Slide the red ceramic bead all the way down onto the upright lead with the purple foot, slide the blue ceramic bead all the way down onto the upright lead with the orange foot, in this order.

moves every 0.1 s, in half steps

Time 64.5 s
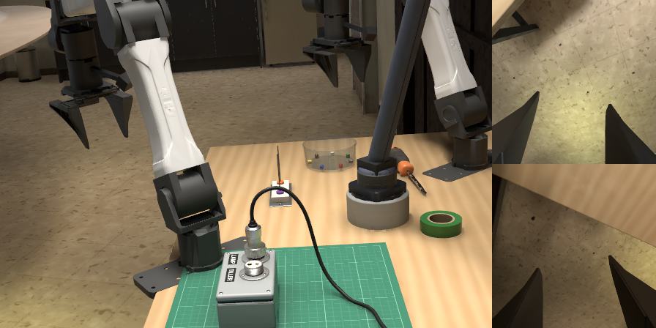C519 R551586625499600500416499446075 L427586543500600500417501445075

R500500500500500500475
R494502484498502499500
R485506460496504498500
R474508431494508495500
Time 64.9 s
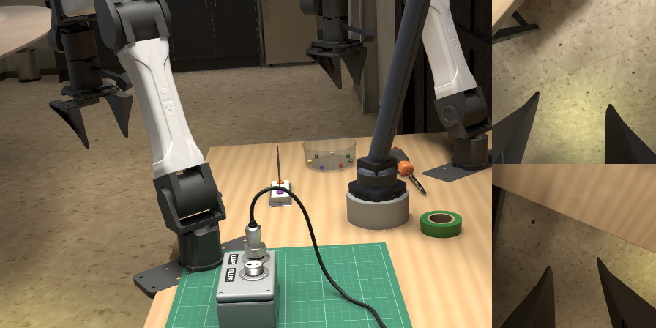C519 R549587620500600498415499447050 L427586543500600500417501445075

R465510406492510494500
R460512388490512493500
R458512383490512493500
R456516382487512494500
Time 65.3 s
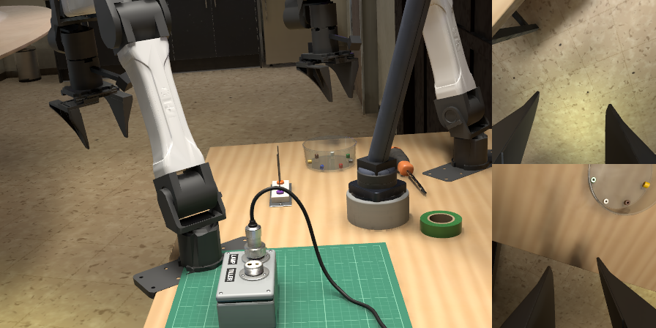C519 R543589603504600492412500452050 L427586543500600500417501445075

R458520383489512495500
R461526386489510495500
R464528394491510496500
R469526412493508497500
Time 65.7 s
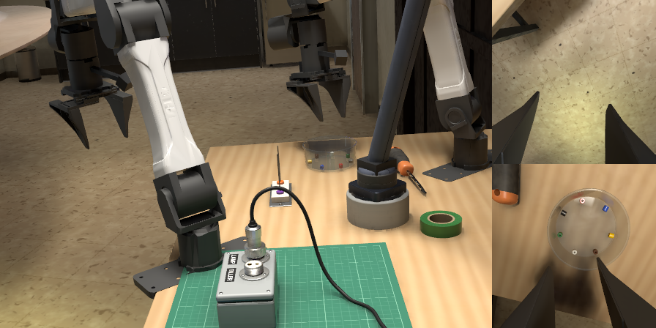C519 R535594579507598484409500458050 L427586543500600500417501445075

R474522431495506498500
R482514457496504498500
R490506478
hold
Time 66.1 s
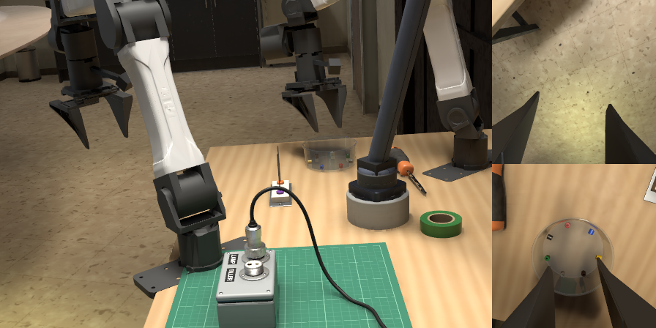C519 R533596572508598482408500460050 L427586543500600500417501445075

R497502497
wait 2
R506514487504502502467
R512530477507502503500
R517544471511502505500
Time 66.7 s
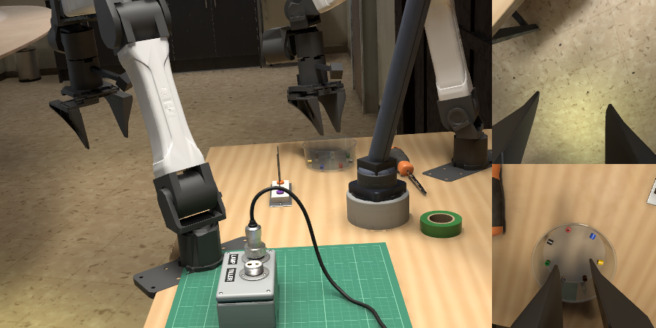C519 R533598571508598483408500460035 L427586543500600500417501445075

R517554471513500506500
R515562476509500504500
R511562485
R506550492
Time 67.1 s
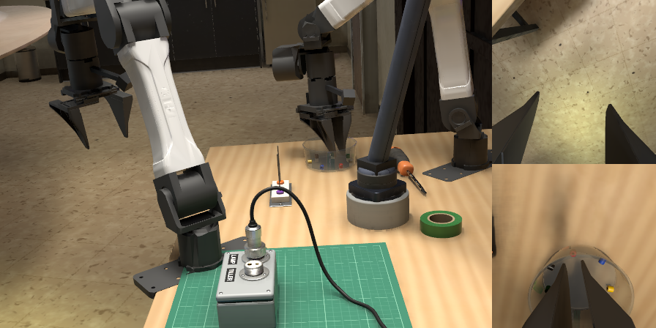C519 R536609565504599489408500460017 L427586543500600500417501445075

R503536497
R503524499
R502516501
hold
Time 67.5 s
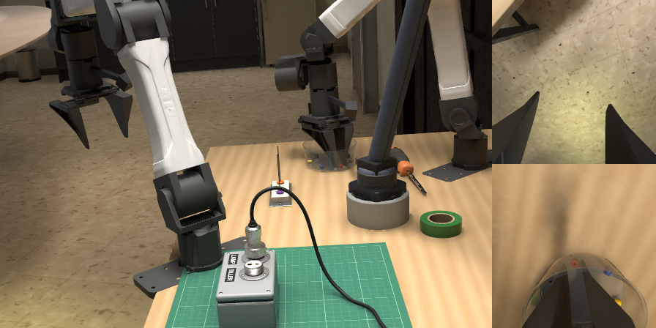C519 R537614565504599489408499460017 L427586543500600500417501445075

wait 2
R499500502
R499494502
R498492499
R496496498
R496500498
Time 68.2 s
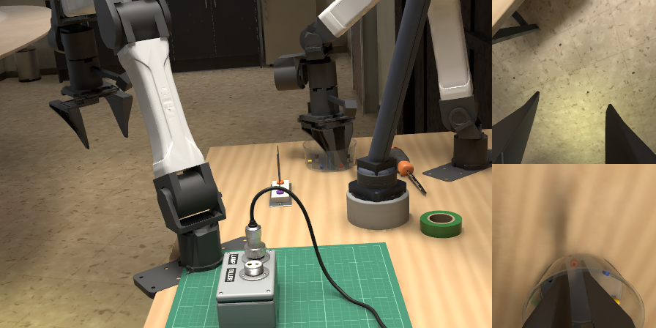C519 R537613564505599489408500460017 L427586543500600500417501445075

R497504501
hold
hold
hold
R500502500502500501497
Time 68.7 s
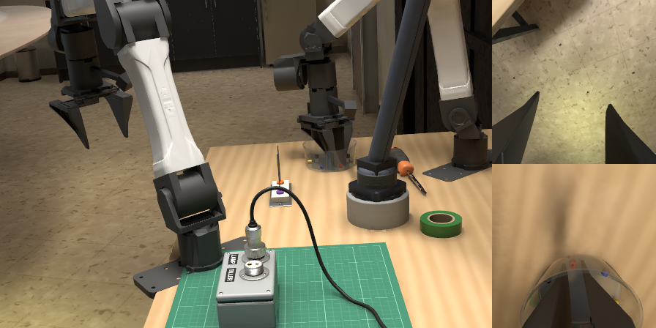C519 R536613564504599489408499460017 L427586543500600500417501445075

R500502500502500501496
R499502502503502499497
hold
R499500502502500501497
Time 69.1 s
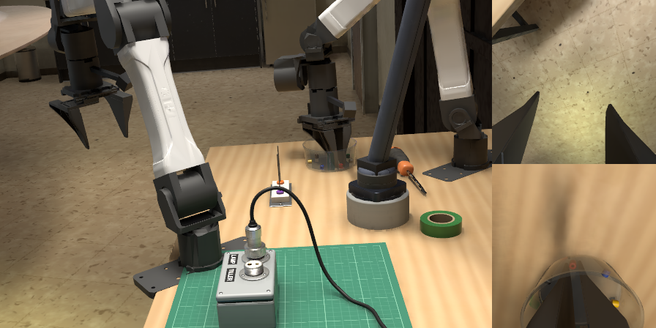C519 R536613564505599489408500461007 L427586543500600500417501445075

hold
R499500502500500500497
hold
hold
hold
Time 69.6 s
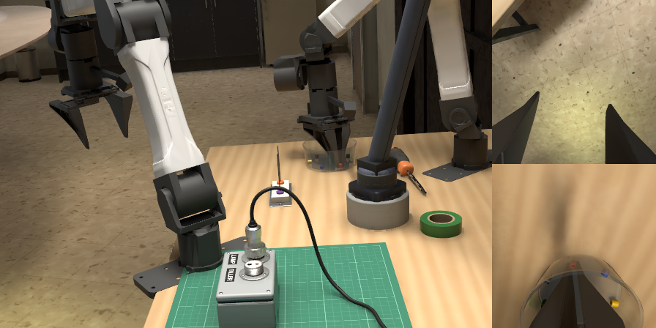C519 R536613564504599489408500461007 L427586543500600500417501445075

R501478503 L515502500505514502500
R500452504502498501500 L532504501512530508500
R497426503504490502500 L551504503522548510500
R491414500504478502500 L565504507528560510500
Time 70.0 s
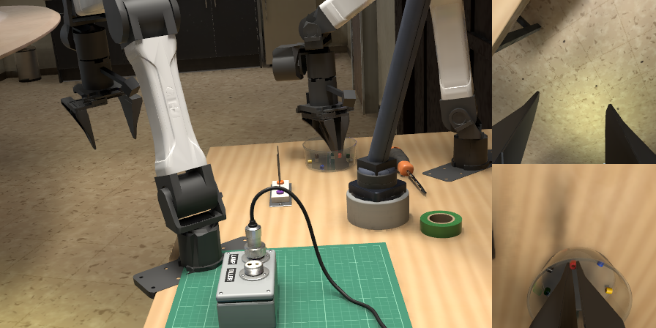C519 R536606565504599490409500459007 L432587544497600508409501459075

R485424493507456503500 L572506506531564509500
R482442486510436507500 L570508505532566506500
R480456480512426508500 L571508503532566501500
R479464478511424509500 L571508503531568499500
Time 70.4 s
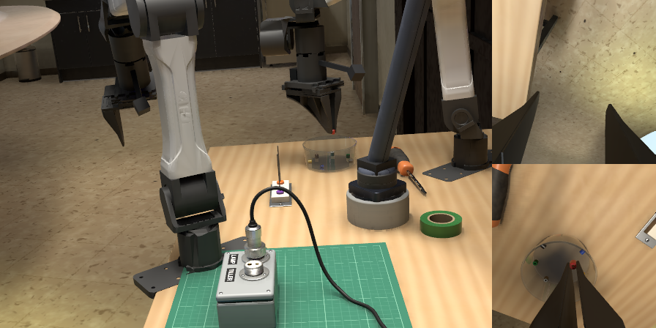C519 R533594562502600497429499430007 L445588545501596529400501500075

R478466475509422510500 L574508500530568496500
R478468475508422512500 L572510499532566492500
R480470476506422511500 L574508500532566488500
R482470477506422511500 L575508503529568484500
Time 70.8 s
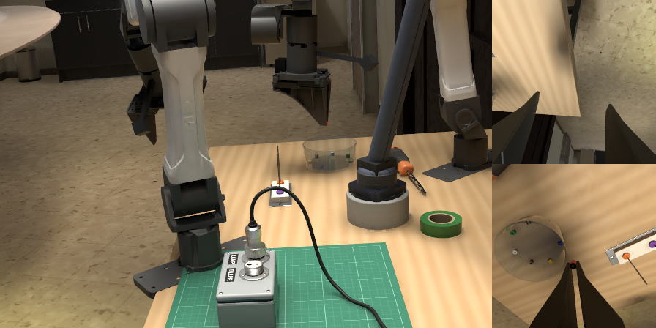C519 R528588557494600501472499404007 L458590545521588543409501542075

R480470476504422511500 L576508506528568482500
R478472475502422510500 L576508506526568481500
R478476475499422506500 L575508505523566477500
R478482475499422502500 L568508504522564475500
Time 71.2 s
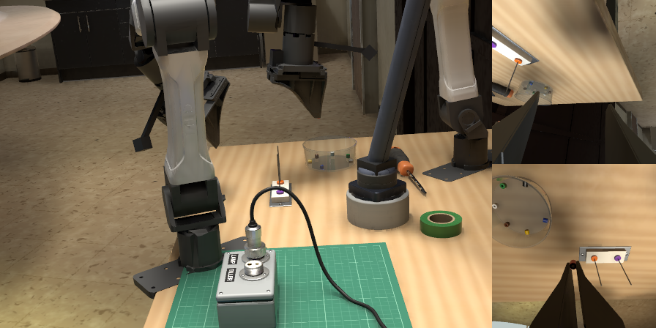C519 R524583553488599497522500403007 L473591546550576541436501577075

R477488472500422500500 L556508501517554477500
R475494472501422498500 L545506498510540483500
R474498471502422496500 L527502499505524489500
R472500470502422495500
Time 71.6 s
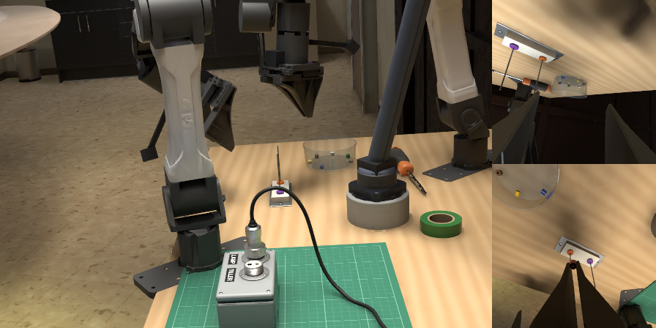C519 R519581548491599493567501426007 L481592546568567530460500592075

R473506473505422494500
R474510471507422494500
R472510470509422495500
R472508470511422496500
